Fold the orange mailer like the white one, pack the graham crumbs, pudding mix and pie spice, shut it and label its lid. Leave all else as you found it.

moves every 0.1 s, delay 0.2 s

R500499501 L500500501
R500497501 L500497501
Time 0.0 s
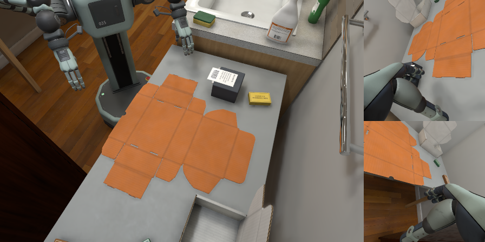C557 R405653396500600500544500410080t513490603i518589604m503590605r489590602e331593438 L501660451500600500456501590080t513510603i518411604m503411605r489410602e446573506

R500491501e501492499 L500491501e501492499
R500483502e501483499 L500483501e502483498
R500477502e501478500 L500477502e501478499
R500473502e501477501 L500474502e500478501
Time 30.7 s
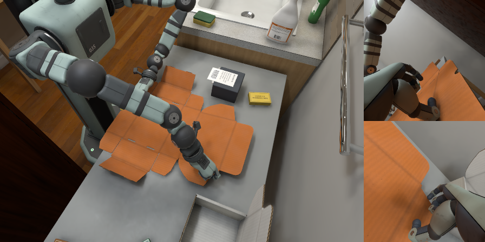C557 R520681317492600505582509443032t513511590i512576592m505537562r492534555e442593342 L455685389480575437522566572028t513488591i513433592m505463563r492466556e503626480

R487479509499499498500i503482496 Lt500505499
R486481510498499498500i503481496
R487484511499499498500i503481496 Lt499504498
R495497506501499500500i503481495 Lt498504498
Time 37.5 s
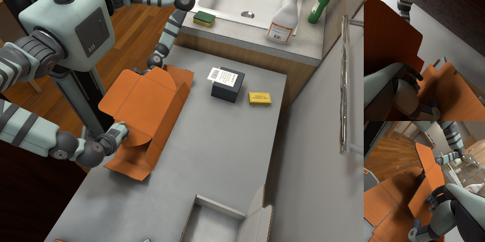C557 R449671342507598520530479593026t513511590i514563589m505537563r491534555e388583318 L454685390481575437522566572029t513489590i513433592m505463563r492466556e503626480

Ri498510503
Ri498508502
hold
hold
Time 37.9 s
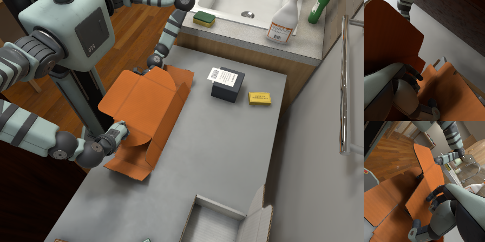C557 R448671341507598520530479593029t513511590i513569592m505537563r491534555e388583318 L454685390481575437522566572029t513489590i513433592m505463563r492466556e503626480

hold
R502484501500504500500e488497502
R505469500499508500500i499504501e478492505
R511469497499512501500e481494504
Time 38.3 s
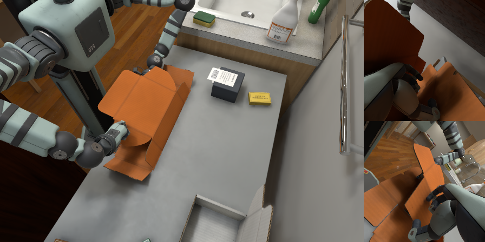C557 R449667341507598520533479592031t513511590i512572593m505537563r491534555e385583318 L455685389480575437522566572029t513489590i513433592m505463563r492466556e503626480

R518475493499515501500i500499500 Lt501502499
R523481490499517501500i500498500
R526484490499518501500i500497499
R528487490499518500500i500497499
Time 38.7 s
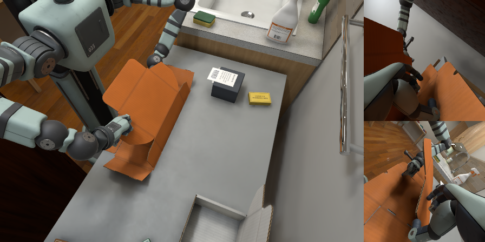C557 R456657338510598517551481584031t513511590i512572593m505537563r491534555e379581320 L455685390480575437522566572029t513489590i513433592m505463563r492466556e503626480

R529490489499518500500i500497499
R528492489499517501500i500497499
R527492490498517501500
R524496492498517502500i500498500
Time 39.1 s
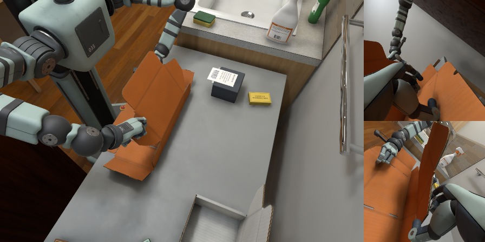C557 R469653333512598512572482567029t513511590i513569591m505537563r491534555e383581320 L455685390481575437522566572029t513489590i513433592m505463563r492466556e503626480

R520500494498516502500
R519501494497515503500
R519502495497515503500m500499500 Lt501501499
R520504495498516503500i500501500
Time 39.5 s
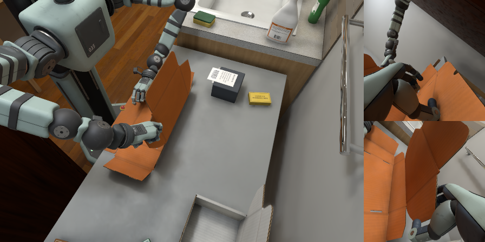C557 R480652330510599505588488545028t513511590i513567591m505537563r491534555e389578321 L455685390481575437522566572029t513489590i513433592m505463563r492466556e503626480

R519506495499516503500
R518507494499515503500 Lt501502499
R515507492499514503500
R507505484499510503500
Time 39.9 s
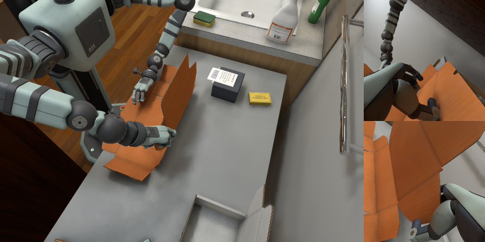C557 R488655327506600502597494523028t513511590i513568591m505536563r491534555e398576324 L455685390481575437522566572028t513489590i513433592m505463563r492466556e503626480

R498502476499505501500
R491501468
R485501469e488509491 L501505499
R472504488500500500500e475506492 L509496500
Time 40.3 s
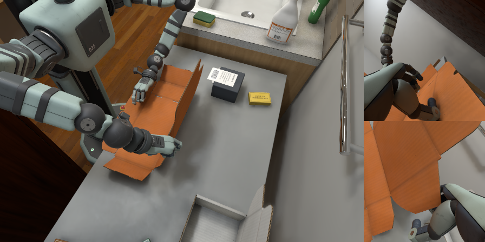C557 R488656317505600500599495516028t513511590i513568591m505536563r491534555e399577323 L455685390480575437522566572028t513489590i513433592m505463563r492466556e503626480

R458508510e462502495 L517486501501498501500
R454509524e458503497 L516486503505491502500
R458510529 L511493505510484502500t499500500
R470514533500501500500 L512499504513481502500
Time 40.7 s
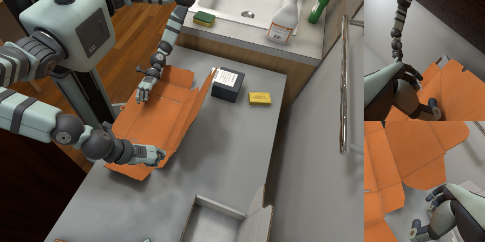C557 R470660320505600501599495516028t513511590i513568591m505536563r491534555e383579320 L461682390485579441514561578029t514489591i513433592m505463563r492466556e504620483

R483518538500501499500 L515502503514480502500
R494521543500501499500 L515504503514481502500
R499523547501501499500 L515504504514481503500
R500522546501501498500 L515503504514481503500
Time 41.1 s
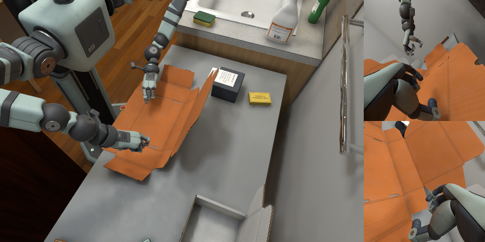C557 R464668337506600500599494514028t513511590i513568591m505536563r491534555e378581320 L468683392497590457487543589029t513489591i513433592m505463563r492466556e504612481

R500524543500502498500 L514503504514481502500e490459469
R499531531 L514503503514481502500e485462464
R498538518 L515504503513481502500
R498527508 L516504503513481502500
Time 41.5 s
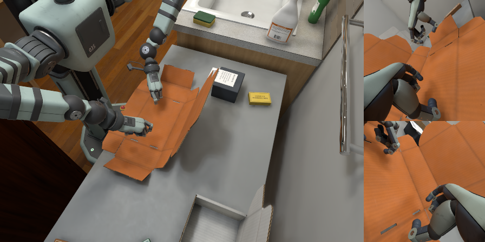C557 R464681353508600501599492512028t513511590i513568591m505536563r491534555e392585318 L475685394504597476460523589029t513489591i513433592m505463563r492466556e499596468

R498510502 L516504504514481502500
L511502504510486501500
hold
L501500503501498500500
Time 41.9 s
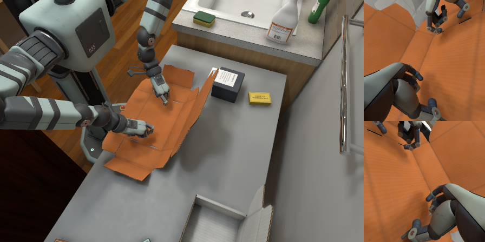C557 R463686353508600501599492512028t513511590i513568591m505536563r491534555e396591316 L480686395506600492441509580029t513489591i513433592m505463563r492466556e490586452

hold
hold
hold
hold
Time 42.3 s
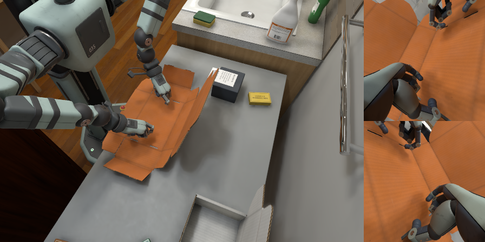C557 R463686354508600501599492512028t513511590i513568591m505536563r491534555e396591316 L481686395505600493440509579029t513489591i513433592m505463563r492466556e489586451

R500499502 L499500502
hold
R500499502 L499500502
hold
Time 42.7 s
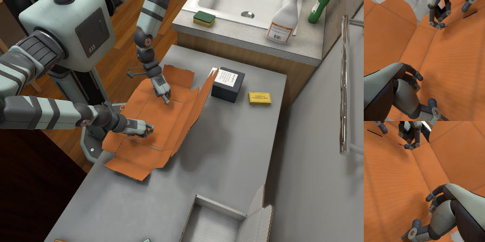C557 R463686354508600501599492512028t513511590i513568591m505536563r491534555e397590316 L481687395505600493440509579029t513489591i513433592m505463563r492466556e489586451

hold
hold
R499495501e499499499 L499496501e502498502
R499488501e499491499 L499488501e502490502
R500480501e500483500 L499480501e501482501
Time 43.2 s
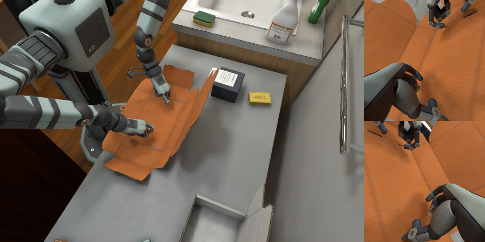C557 R463685354508600501599492512028t513511590i513568591m505536563r491534555e396590316 L481685395505600493440509579029t513489591i513433592m505463563r492466556e489585451

R500475501e500477501 L499475501e500477502
R499474501e499476501 L500475502e499476502
R499477502e500478501 L500478502e500478501
R500481502e502481500 L499481501e501482501
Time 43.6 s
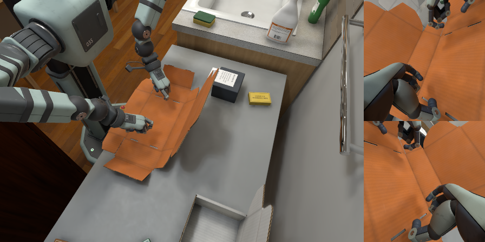C557 R463675354508600501599492512028t513511590i513568591m505536563r491534555e395580316 L481676396505600493440509579029t513489591i513433592m505463563r492466556e489575451

R500485501e503484499 L499484500e502485500
R500491501e504490498 L500491501e503491498
R499497501e503497498
Re501500500
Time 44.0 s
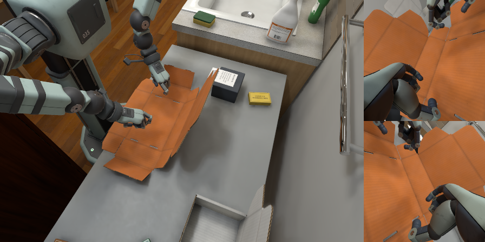C557 R464669354508600501599492512028t513511590i513568591m505536563r491534555e396574316 L481669396505600493440509579029t513489591i513433592m505463563r492466556e489569451

hold
hold
hold
B497501506
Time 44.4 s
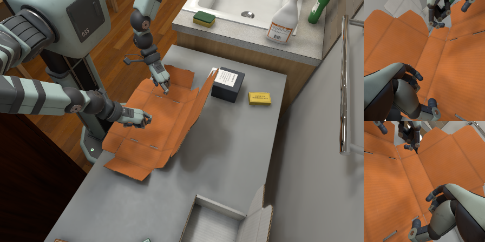C557 R463669354508600501599492512028t513511590i513568591m505536563r491534555e396574316 L481669395505600493440509579029t513489591i513433592m505463563r492466556e489569451

B492502521
B485503539
B479504553
B476505560
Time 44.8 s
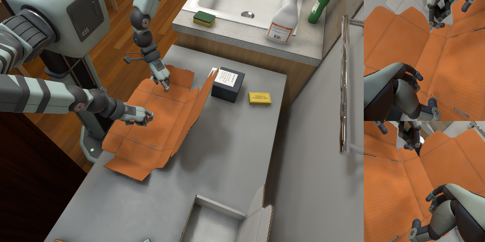C557 R467669363508600502598492520028t513511590i513568591m505536563r491534555e401574318 L480670405506600494433508574029t513489591i513433592m505463563r492466556e486569459

B475505561
B478505555
B483504544
B489502529
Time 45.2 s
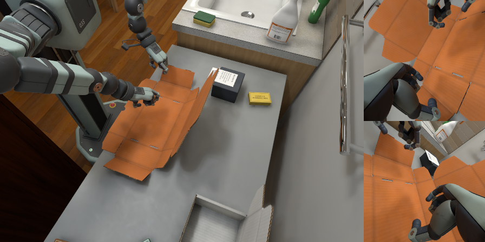C557 R470669384508600503592492537028t513511590i513568591m505536563r491534555e414574328 L476669428507600494421509561029t513489591i513433592m505463563r492466556e472569482

hold
hold
hold
hold
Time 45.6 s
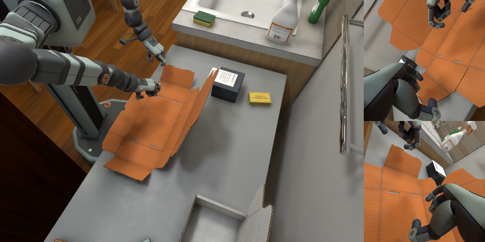C557 R470669387508600503591492540028t513511590i513568591m505536563r491534555e418574331 L475669432507600495419509558029t513489591i513433592m505463563r492466556e467569487

hold
R498498502
hold
hold
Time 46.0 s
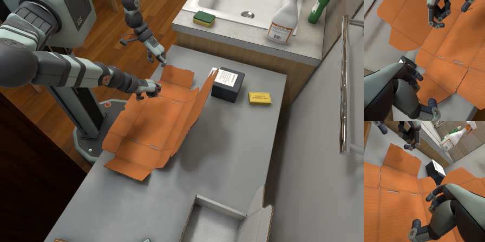C557 R470669387508600503591492540028t513511590i513568591m505536563r491534555e417574331 L475669432507600495419509559029t513489591i513433592m505463563r492466556e467569487

hold
Lt500500501i500499502m500500501
Lt501504507i500494508m499499511r500501505
Lt502511512i502486512m499490528r499498523
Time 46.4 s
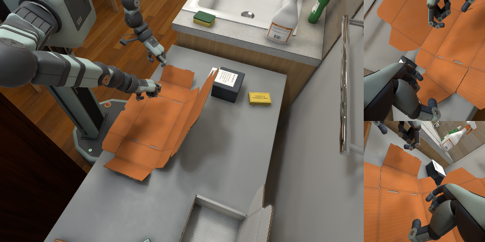C557 R471669387508600503591492540028t513511590i513568591m505536563r491534555e417574331 L475669432507600495419509559029t513490591i513432593m505463564r492467556e467569487

Lt498517511i504483510m498464539r498474543
Lt498516506i504487504m499455530r498450540
Lt499510501i502494500m499462513r499451522
Li502498500m500477502r500468504
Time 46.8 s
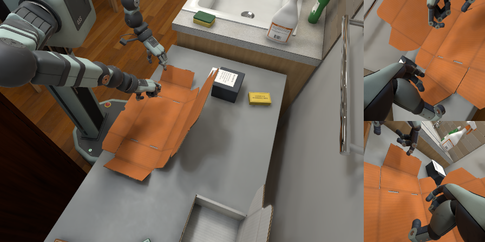C557 R470669387508600503591492540028t513511590i513568591m505536563r491534555e417574331 L475669432507600495419509559076t512508604i516412604m503427605r490434603e467569487

Lt500502500m500489500r500485498
hold
hold
Rt500499502i500501503m500500501
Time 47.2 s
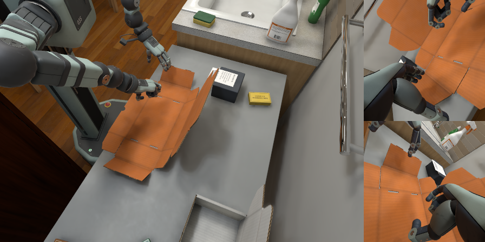C557 R470669387508600503591492540028t513511590i513568591m505536563r491534555e417574331 L475669432507600495419509559080t513511603i518411604m503411606r490411602e467569487

Rt501495508i500507509m500502512r500499507 Lr500499500
Rt501489512i502514512m498517532r499504527
Rt499483510i503515509m498542539r498530544
Rt499485505i504511504m499549528r496554537
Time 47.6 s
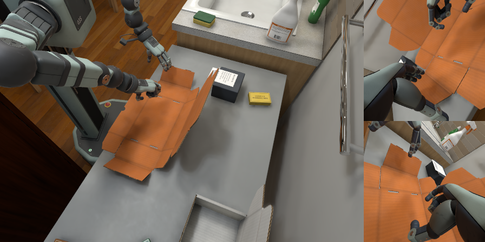C557 R470669387508600503591492540039t514506598i513576601m505538578r492532565e417574331 L475669432507600495419509559080t513511603i518411604m503411606r490410602e467569487

Rt500491501m500532510r498550518
Rt500496500i502503500m500517500r501526502
Rt500497500m500508500r501510499
Rt499498500r501505499
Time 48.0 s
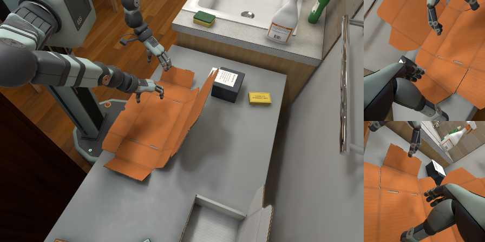C557 R470669387508600503591492540080t513491603i517588605m503584605r489585603e417574331 L475669432507600495419509559080t512511603i518411604m503411606r490410602e467569487

hold
Rt500501500i500499500m500499499r500499500 Lt500497501i500504501r500501500
R500499495499496500500t500504501i500496501m500495500r500496500 L491500495498505497500t500494501i500508501m500504499r500505500
R501500488499490501500t500509502i500494502 L482501488495511493500t500491501i500510501m500507500r500508500
R502501485499488502500t500503501i500498501 L478502484494514491500t500489501i500510500m500510500r500510500
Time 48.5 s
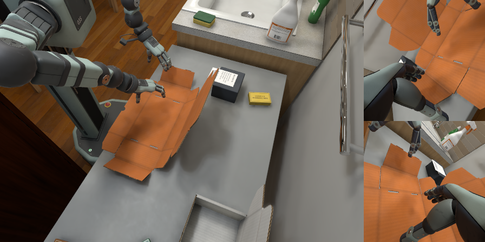C557 R470669387508600503591492541080t513490603i517588605m503589605r489588602e416574330 L475669431508600494420510559080t512509604i518413605m503411606r490410602e467569486

R503501484499487502500 L477502483494515490500t500490500i500510500m500511500r500510500
R503500485498488501500t500498500 L478503484494515491500i500511500m500511500r500511500
R502500487498489501500 L479503486494514492500t500496500i500511500m500511500r500511500e509521508
R502500489499490501500 L481501488494512493500t500495500i500510500m500511500r500511500e509523509
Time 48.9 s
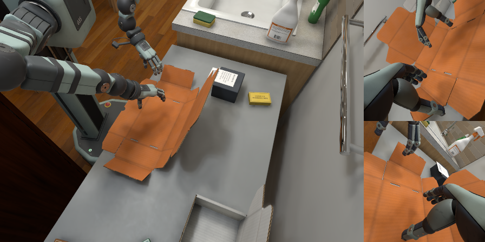C557 R472670378505600502580495559078t513494605i517585606m503585606r490585602e412574328 L464671422520596482440527575056t513495605i518429605m503425605r490425602e470576484

R501500489499491501500 L483500489495510494500t500493500i500505500m500511500r500510500e507521502
R501500490499492501500 L485500488495510494500t500490500i500504500m500505500r500505500e504522491
R501501489499492501500 L485501487495511493500t500500499i500502500m500501500r500504500e503529485
R501501488499490501500 L484500486494512492500t501491499i500507499m500503499e503540488
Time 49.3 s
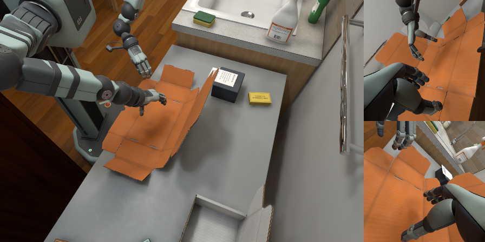C557 R473670374503600501572497569079t513494605i517585606m503585606r490585602e411574328 L458672418524593472453536581040t512490605i518437605m503437605r490436602e473586485

R502500487498489502500 L482500486494512492500t500499500i500501500m500502500e502542491
R502501487498488502500 L481501486493513491500t500495500i500499500e499539489
R502502487498488501500 L480502484493514490500t500491498i500503499m500503499e498537497
R502503487498488501500 L480502484493515490500t500498500i500498500m500499500e498532503
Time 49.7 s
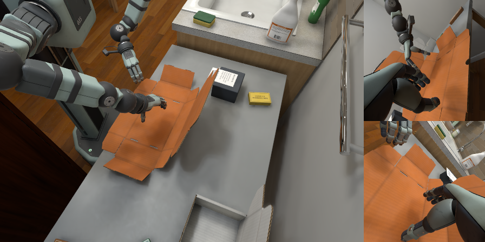C557 R474671367500600499558501581079t513494605i517585606m503585606r490585602e414573329 L450672410528587459476548584032t513484604i518441605m503439605r490439602e473603479

R502505489499488502500 L481504486493515491500m500499500e497523500
R501513491499492501500 L482510488494513492500e496522498
R501520491499496500500 L484517489495511493500e495527502
R500527495500498500500 L489531493497506496500e492532502
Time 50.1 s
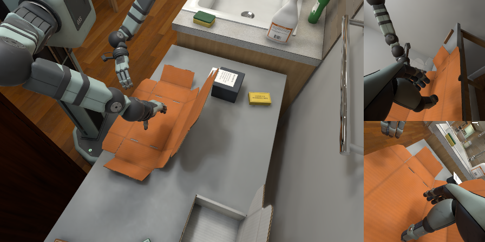C557 R475673362499600497545503589079t513494605i517585606m503585606r490585602e419574331 L443674403529579446499557582029t513481604i518439605m503439605r490439602e472615479

R499531499 L495540497e489533499
R499520501 L497527500e492521499
R499506501 L498509501e498506500
hold
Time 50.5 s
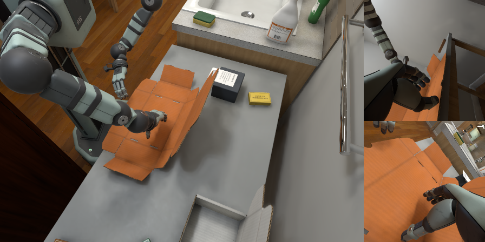C557 R475685360498600497543503590079t513494605i517585606m503585606r490585602e424582331 L439688400529575441508559580030t513482604i518439605m503439605r490439602e468628480

hold
L500499501
hold
L501499501
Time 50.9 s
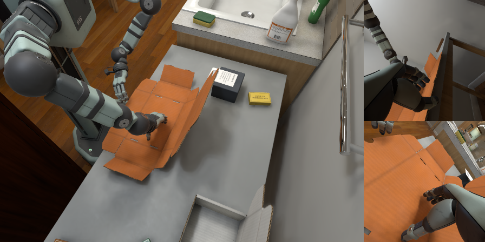C557 R475686360499600497543503590079t513494605i517585606m503585606r490585602e424582331 L439688400529576441508559580030t513482604i518439605m503439605r490439602e468628480

L501499502
hold
hold
hold
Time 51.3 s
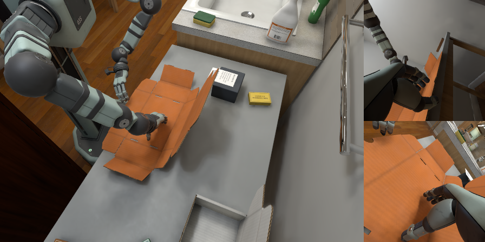C557 R475686360499600497543503590079t513494605i517585606m503585606r490585602e424582331 L439688400529576441508559580030t513482604i518439605m503439605r490439602e468628480

R499505501
R499511501
R500513501
R499514500m500501500 L500500500
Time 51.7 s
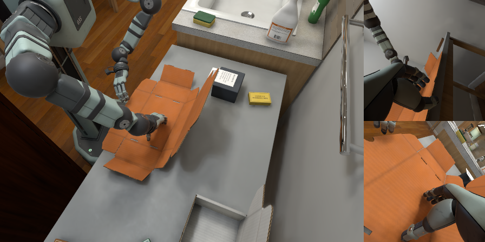C557 R475688360499600497543503590078t513494605i517585606m503584605r490585602e425583331 L439688400529576441508559580030t513482604i518439605m503439605r490439602e468628480

R498514499m499503501 L500505500
L501510499
L504509498
Ri500500499m499505502 L507506497
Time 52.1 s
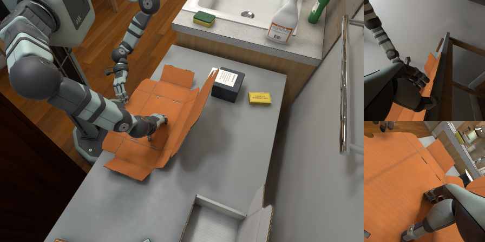C557 R476689361501600500542499591078t513493604i517585606m504582603r490585602e425585331 L439691400529575441508559580030t513482604i518439605m503439605r490439602e467629480

Rm498505503 L510503497
Ri500501499m498506503 L511498497
Ri501502498m498507503 L508488498499500501500
Ri501503498m498509503 L504479499499501501500
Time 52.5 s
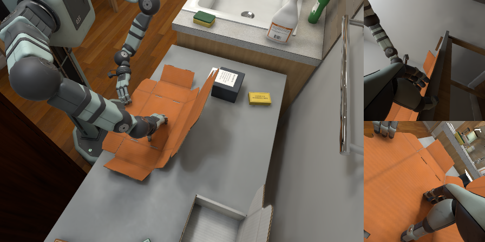C557 R476689361502600500542499591077t513493604i517583606m504581604r490585602e425586331 L442692399529575441508560580031t513482604i518438605m503439605r490439602e468628479

Rt499501500i501503498m497510503 L505475499499502503500
Ri500504497m497511503 L508474498500502504500
Rt499501500i500505496m497511502 L513475496502503505500
Ri500504498m497512502 L516477494503504506500t497496499
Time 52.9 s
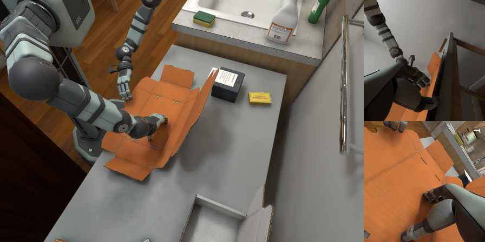C557 R476689361502600501542499591077t513493604i518585606m504582605r490585602e425586331 L445682398525576440507560579034t515486605i518439605m503439605r490439602e471618480

Ri500501500m497512501 L520480493503505506500t496495499
Ri500498502m497513501 L523483492504505506500t495494499
L526488491504505506500t495493499
Rm497514500 L528492490504506506500t494493499
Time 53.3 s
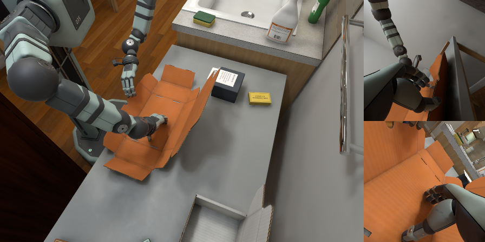C557 R476688361502600501542498591078t512494604i518587604m503583606r490585602e425586330 L451674395514581443507557582034t515485605i518439605m503439605r490439602e473600480

L529497490506506505500
L529502489507506504500t494495499
Rm497515499 L527507489507506504500
Rt501500500 L526510491507505503500
